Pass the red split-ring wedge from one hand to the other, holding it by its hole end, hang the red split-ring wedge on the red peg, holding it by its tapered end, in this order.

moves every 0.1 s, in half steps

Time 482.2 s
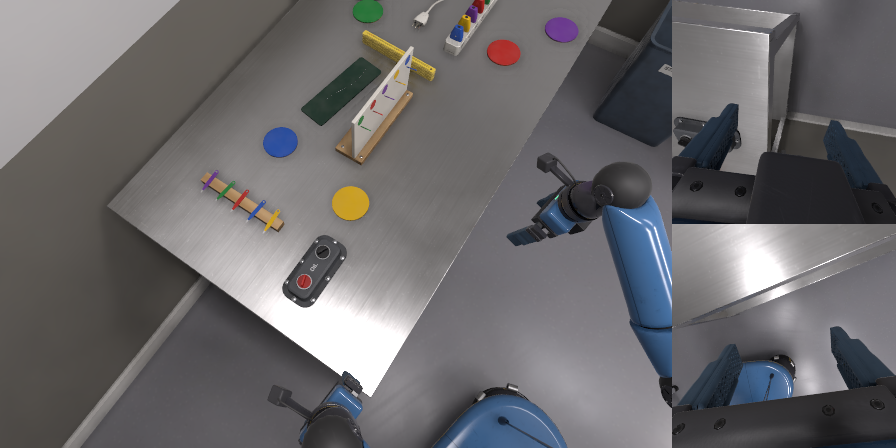C568 R588706330480597514570505571094e628677252 L489707246494598521437512424094e540676175

hold
B502501498
B506505492
B511511485
B516516478
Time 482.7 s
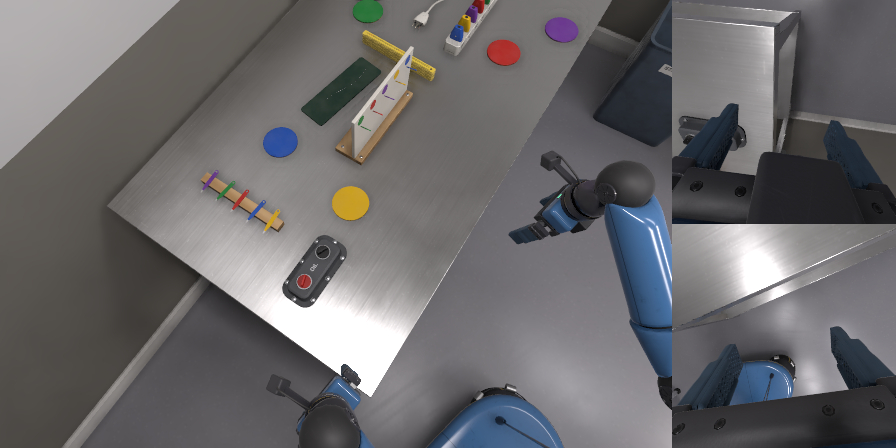C568 R589706331480597515573505569094e626677252 L487706250494598521434512426094e537676177

B521520471
B526523465
B530526460
B533529457
B534530454
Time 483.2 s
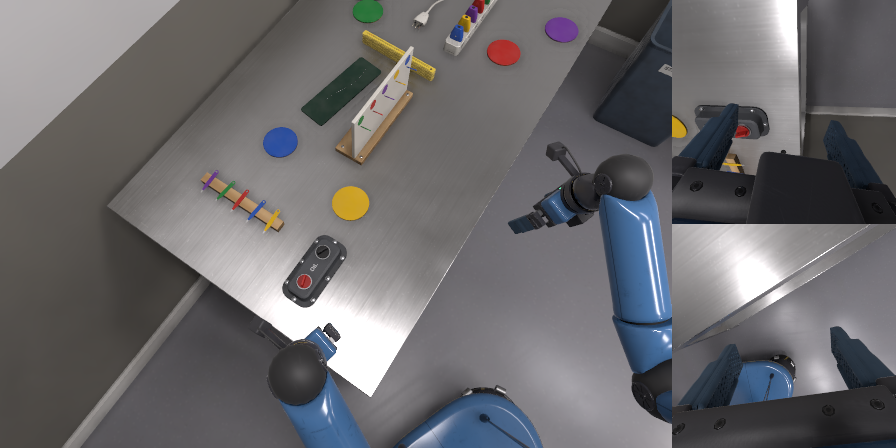C568 R591706335482597517582505557094e617677252 L478706271497598521424512436094e518676190

B535530453
B535531453
B534530455
B531528458
B529525461
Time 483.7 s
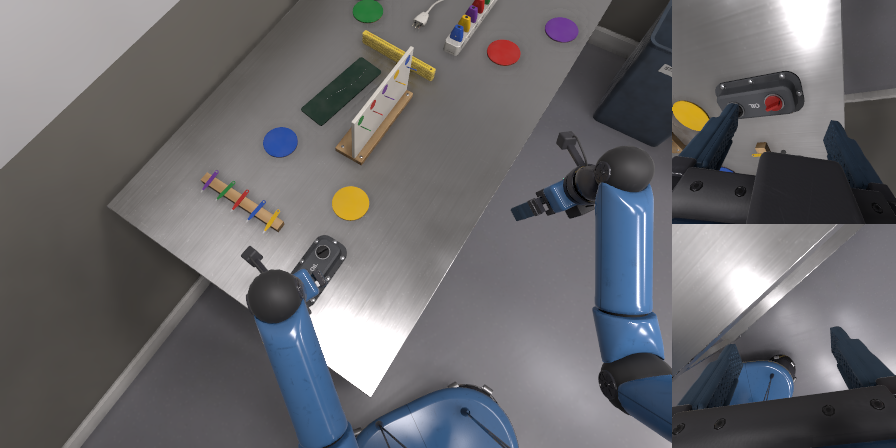C568 R594706340486597520590504543094e606677253 L473707294501598522415512449094e498676210

B525522466
B520519472
B515515479
B510509486
B505504494
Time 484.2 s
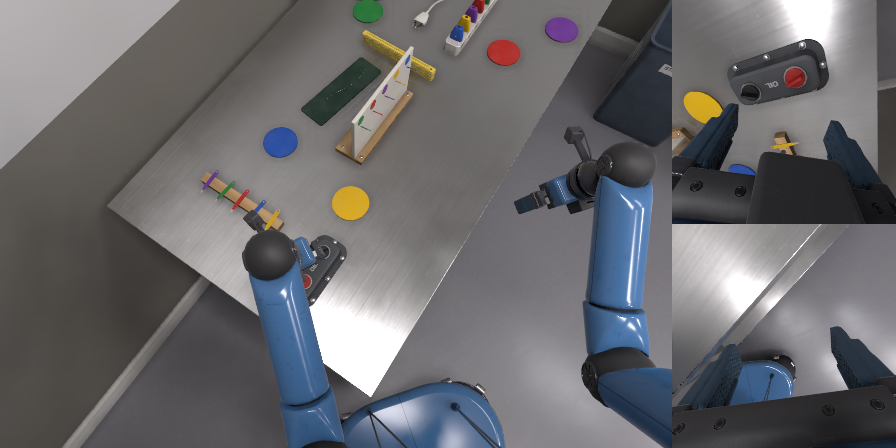C568 R597706343488597521594504534094e600677255 L471707309503598521410512458094e488676223

hold
hold
hold
hold
hold
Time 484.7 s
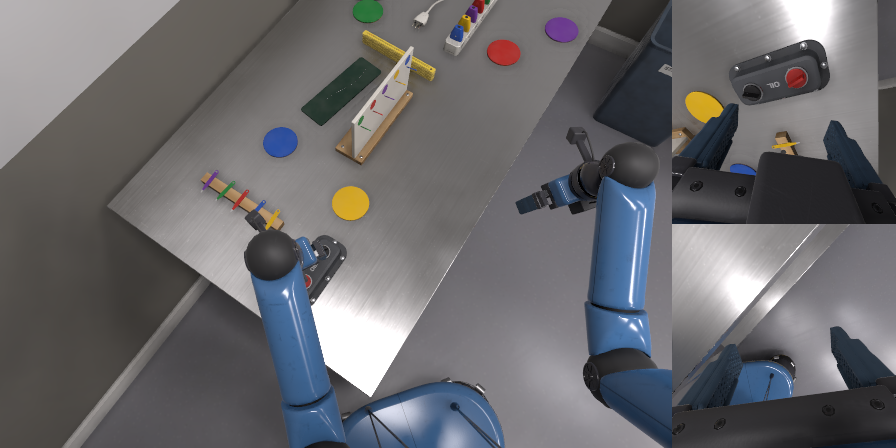C568 R597706342487597521594505534094e600677255 L472706309503598521410512458094e488676223

R493492500501498502500 L495494503503494498497
R486482500503496505493 L491486508505486494491
R476468500506492508500 L487476514509478492500
R464456501506488513486 L481468518512472489485
R455448502509486516500 L476466519513468486500
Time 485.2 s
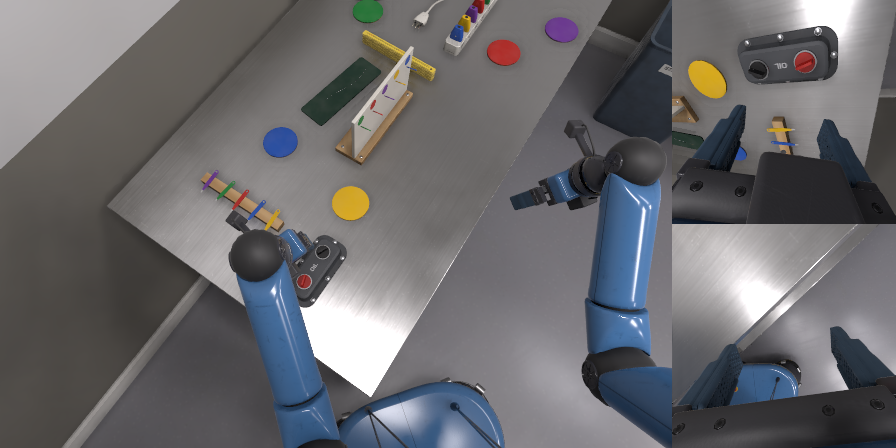C568 R591698343478595524591510541087e600677256 L468701312505595530421522443079e486676224

R452446504510486518480 L476468521513468484493
R451446502510484518500 L474470523511468485500
R450448501510484518493 L474470523510468483494
R450450501510484518500 L474470523509468482500
R450450501510484518494 L473470524509468482493
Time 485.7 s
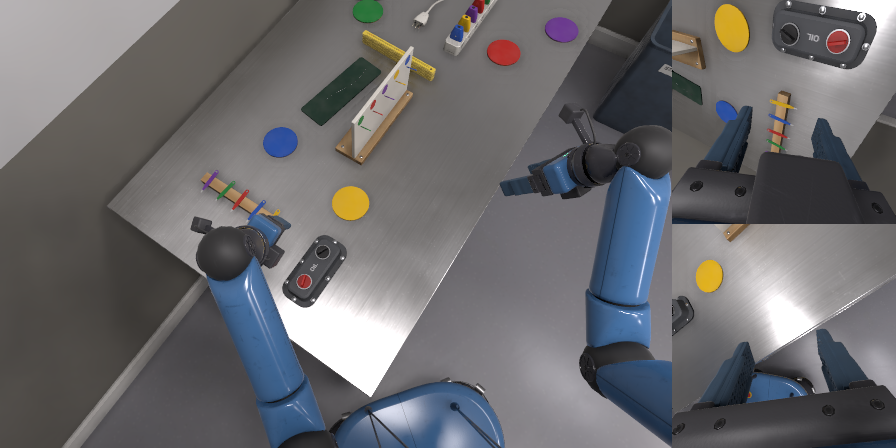C568 R577684343460587529581519556061e599676259 L461692318510590542447540425060e482674227

R450452501510486518500 L471470525507468483500
R448454502510486518493 L471472525506470481493
R445456501509484516500 L470472523507470478500
R445458501509484516494 L470474523507470478494
R447458500510484518500 L469476526505470479500
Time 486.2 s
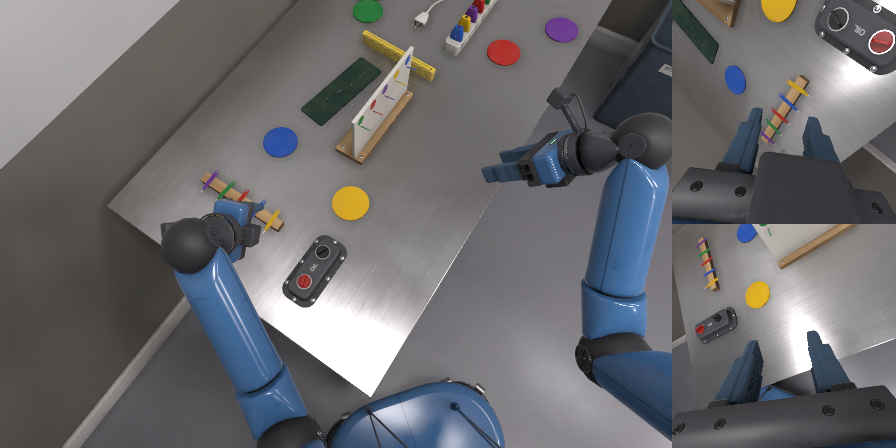C568 R562672344443577529568526568048e597674262 L452685325513585550480552417046e477671231

R446460499510484518493 L471476525502472479493
R446462499510486518500 L470476523503472476500
R445464501510486518494 L470478523502472474494
R444464500510484518500 L468480524500472476500
R443466498510484518494 L468482524500472476495
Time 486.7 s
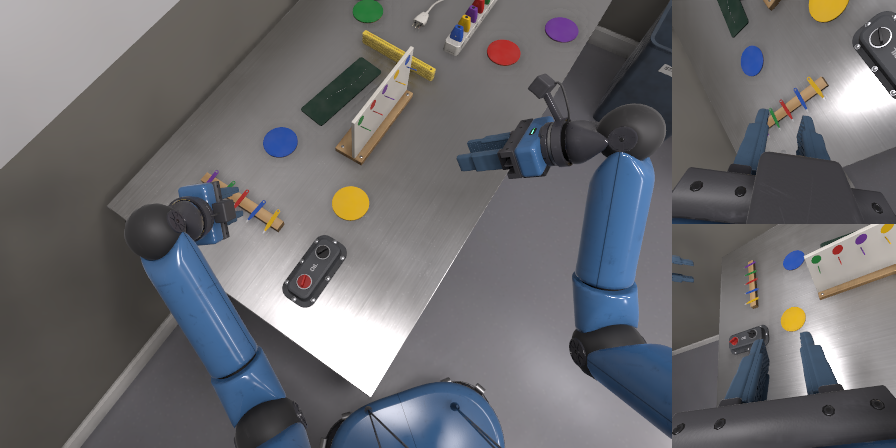C568 R546661344427563525553529580029e595673265 L444679332518581556515554417028e470666237

R443468498510484518500 L470484523499472474500
R443470498510484518500 L471484522499474474500
R444472500510486518500 L471484522497474475500
R441472499510486518500 L473486521496474473500
R441474499510484518500 L473488521495476472500
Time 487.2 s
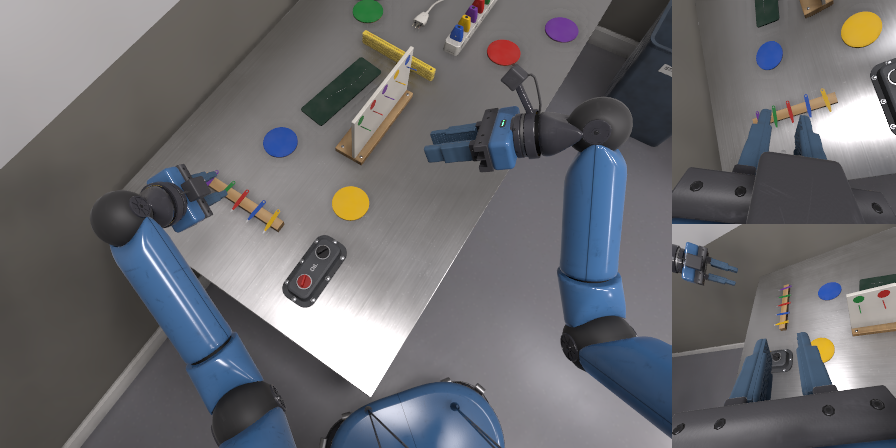C568 R532654343416550520537528588029e592671268 L437676338523577559546545423028e464660242

R440476498510484518500 L473488521493476473500
R440478498510486518500 L475490520493476473500
R440480498510486518500 L476492519493478473500
R440480498510486518500 L476492519492478471500
R440482498510486518500 L475494517491478472500
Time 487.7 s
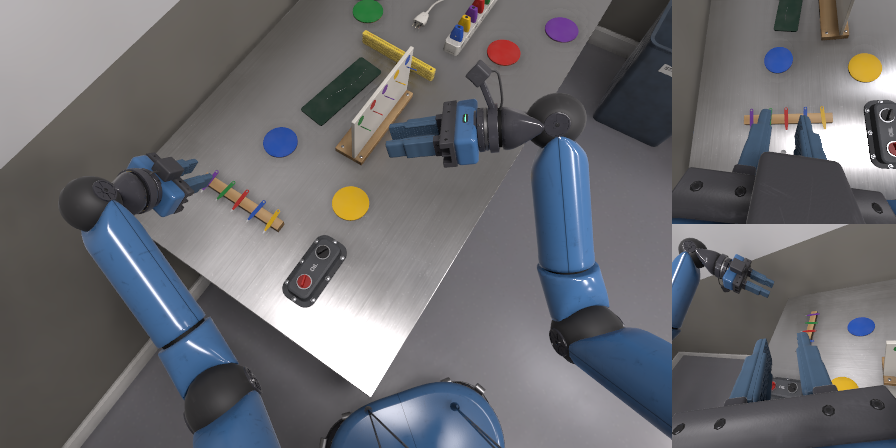C568 R513648343406532509518524595029e587669270 L429673344532574560573521435028e456653247

R443484498510486518500 L479496515489478474500
R450488498509488516500 L481496515489480474500
R464492498507490510500 L486496512490484478500
R479494498505494507500 L490498507493488486500
R490496500
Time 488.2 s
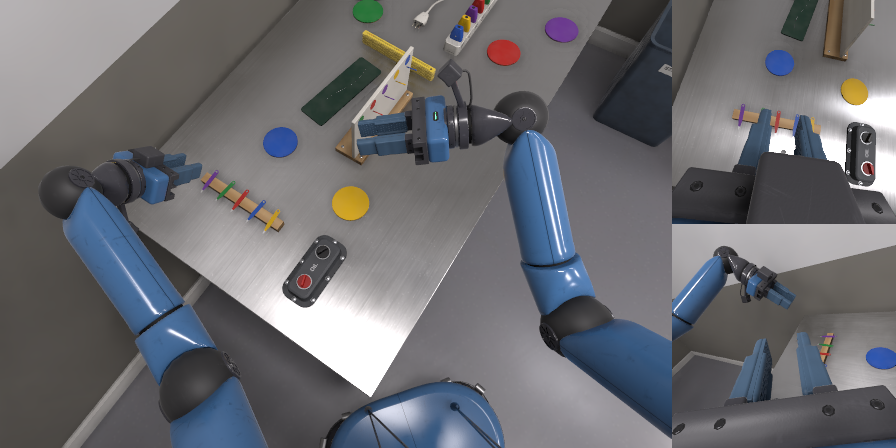C568 R502646343402522502507520598029e583667273 L425673347537572558584500446028e451645251

hold
L502498499500500500500
hold
hold
hold
R502502499 L499502498
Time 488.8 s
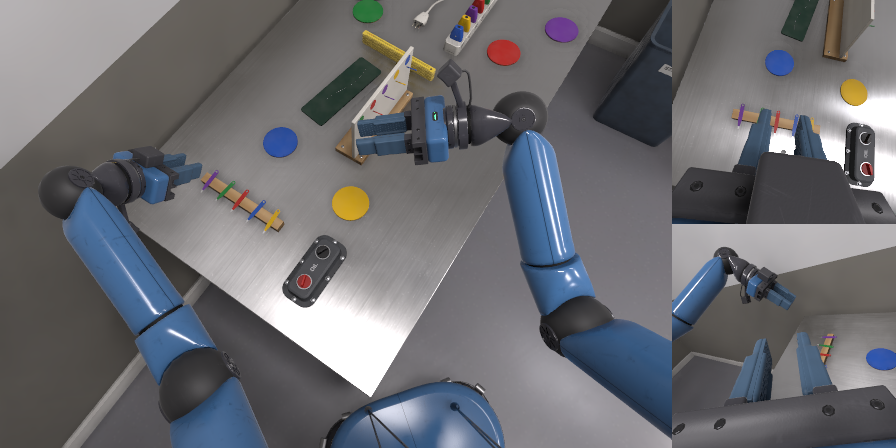C568 R502645343402521502507520598029e583667273 L425673347537572558585500447028e451645251

R501510497e500510500 L499510498e500510500
R501522497e500524500 L500520500e500524500
R500534500e499536503 L500532500e500536500
R499542503e500540500 L500542500e500542500
R500550500e501542497 L500550500e501544497
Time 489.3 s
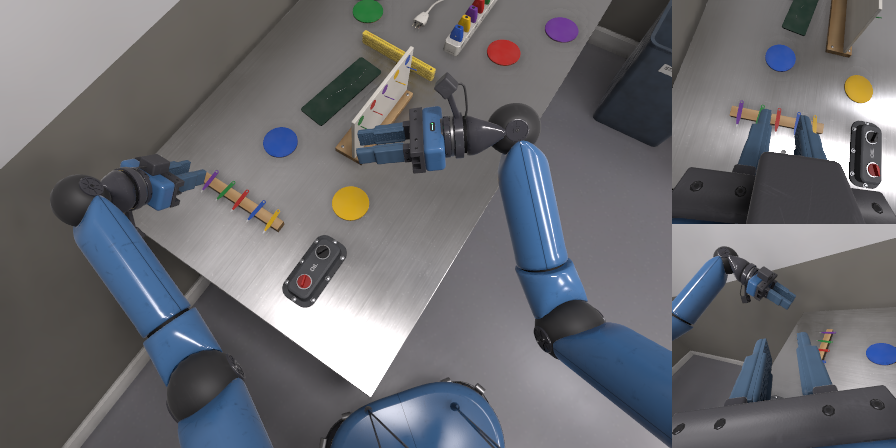C568 R502653343402522502507520598029e583674272 L425680347537572558585500447028e451652251

R500548500e501542497 L500548500e502542499
R500542500e500540500 L502542499e500542500
R502538499e500540500 L502538499e500540500
R501540497e500540500 L500540500e500540500
R500540500e500540500 L500540500e500540500
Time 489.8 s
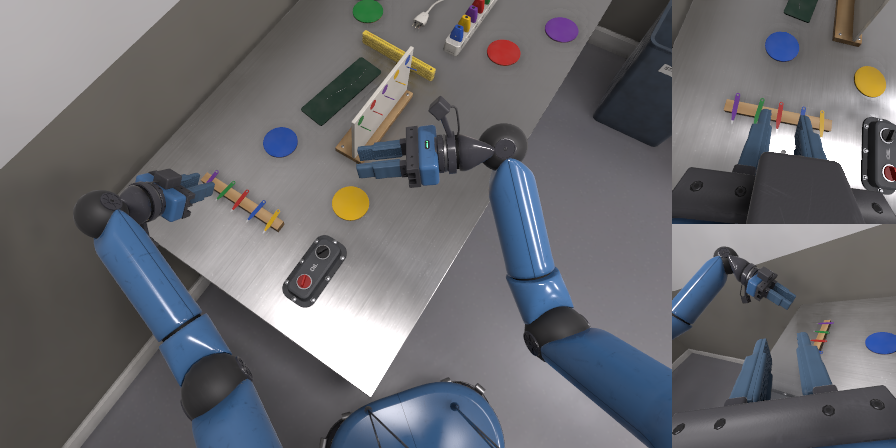C568 R502666342402521502507520598029e583686272 L425693347537572558584500446028e451663251

R500538500e498540501 L500538500e500540500
R500536500e499540503 L500538500e500540500
R500538500e500540500 L500538500e500542500
R502542499e500540500 L500540500e500542500
R502540499e500540500 L500540500e500542500
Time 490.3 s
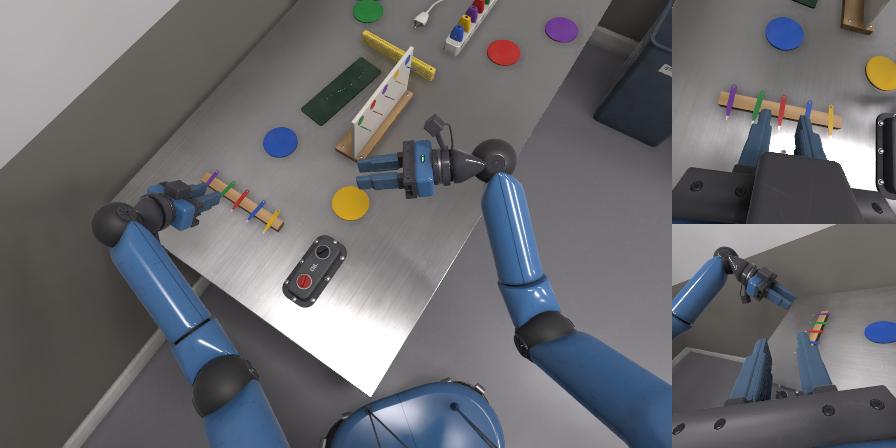C568 R502677343402522502507519598029e583697272 L425704347537572558585500447028e451675251

R500540500e500540500 L502540499e500542500
R500538500e500540500 L500538500e500540500
R499540498e500540500 L499540498e500540500
R499538498e500540500 L499536498e499540498
R502530499e498538504 L502530499e500540500
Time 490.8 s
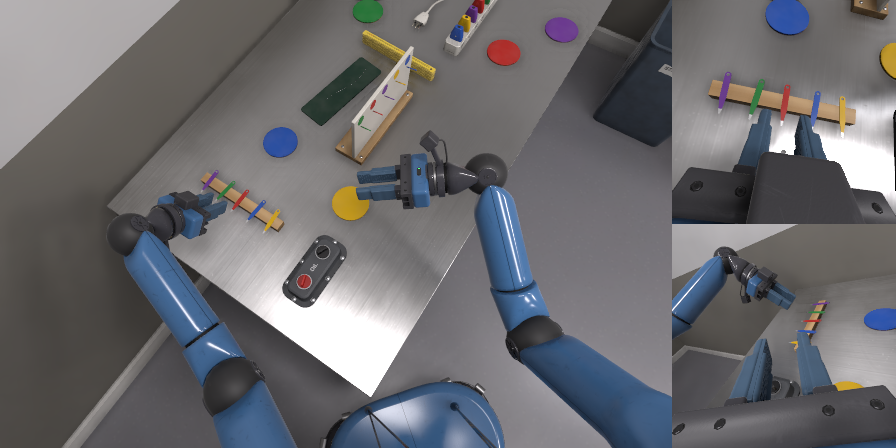C568 R502688343402522502507520598029e583708272 L425715347537572558585500447028e451686250

R502518499e499528506 L500518500e498530501
hold
hold
L502500499
hold
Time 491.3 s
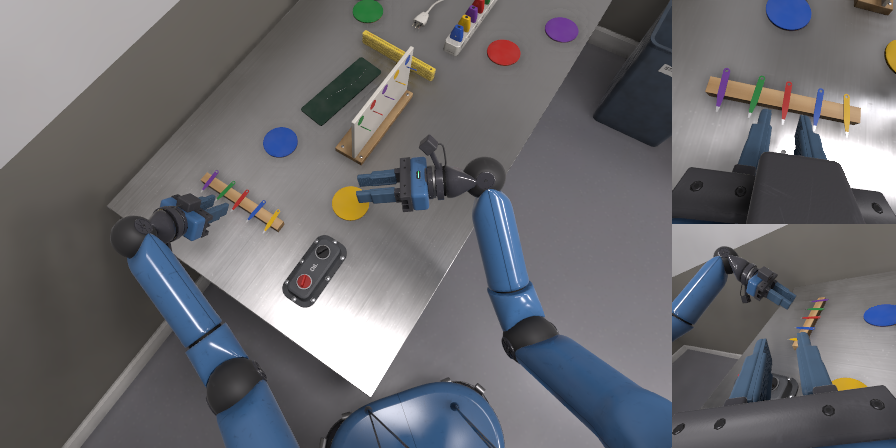C568 R502690342402521502507519598029e583712273 L425717347537572558585500447028e451690251

hold
L509506513
L521514527
L533524545500502500500
L544532557
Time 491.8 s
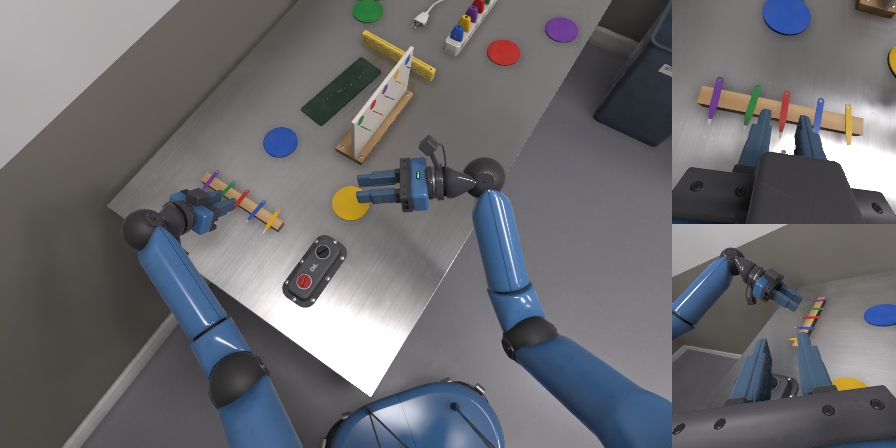C568 R502690342402522502507519598029e583712272 L429721353538572558584500446028e452687254

L542536554500502500500
L533538545
L522536531
L512530518
L507520510
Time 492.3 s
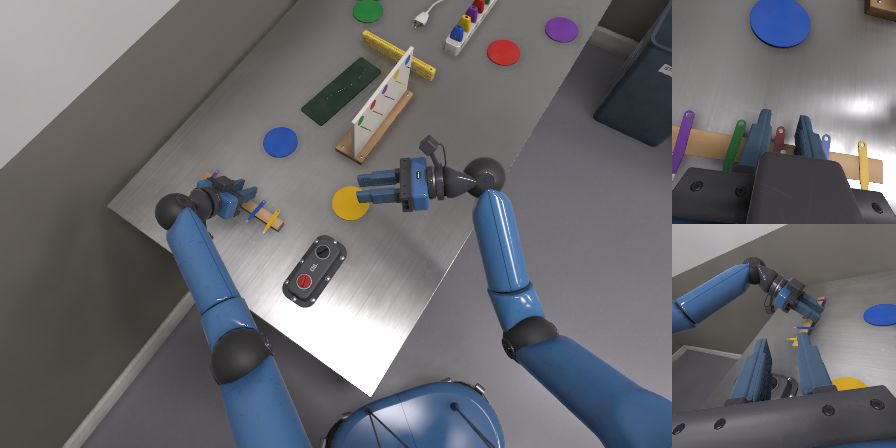C568 R502691343402522502507520598029e583712272 L437731364538572558583499445028e455678262

L503512505
hold
L500500500
L500500500500500500472
hold
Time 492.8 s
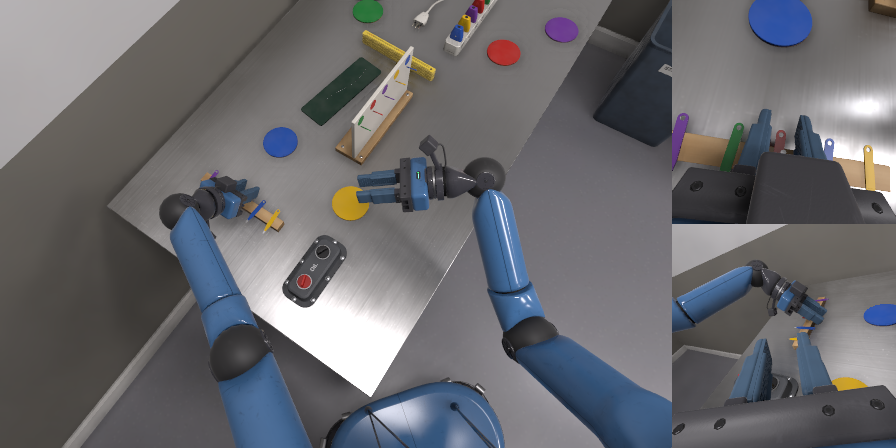C568 R502691342402522502507520598029e583712272 L437732365538572558584500445028e455677263

hold
hold
hold
hold
hold
hold
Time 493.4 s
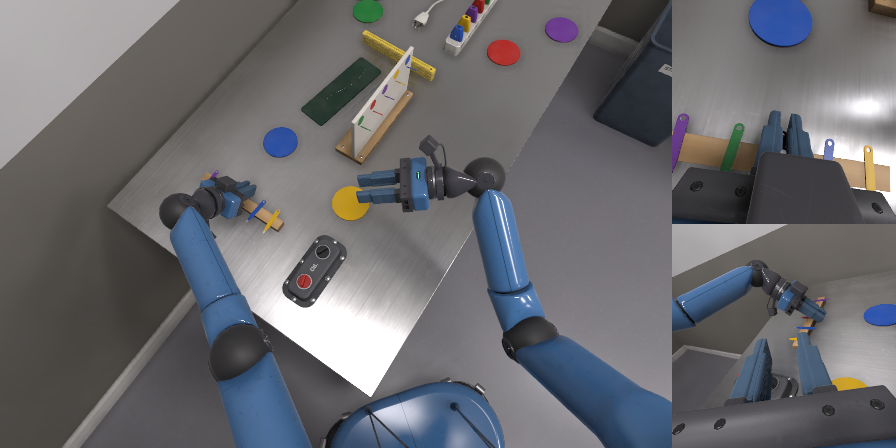C568 R502691342402522502507520598029e583712272 L437732365538572558584500445009e455677263

L502486499502500499500
R500498500498500501500 L504466499502502496500
R500498500498498504500 L514438495502508489500
R500498500499498506500 L527414493504514481500
R502500499497498507500 L541408489505520475500
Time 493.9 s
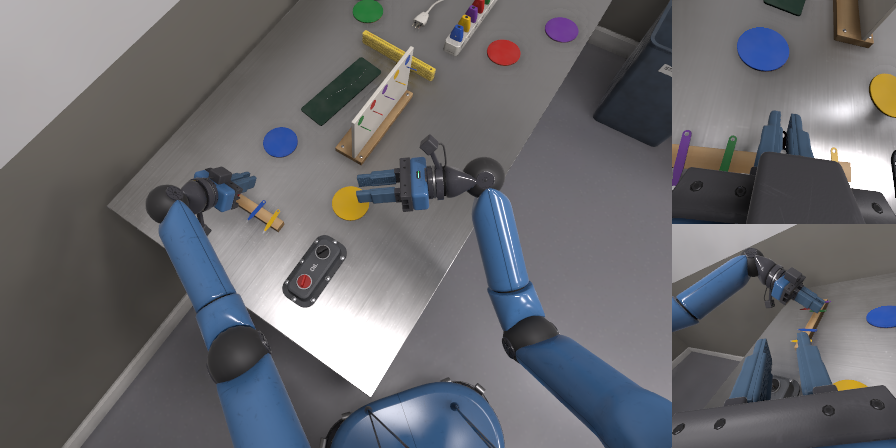C568 R502690343402519501505521598029e583712273 L442717364550566556579493439009e454677262

R502500499496498508500 L551414486507522471500
R501502502495498511500 L559420484507522468500
R501504502494498512500 L567426481506522469500
R500504500494498512500 L574432481506522469500
R498504501494496512500 L578438480507522468500
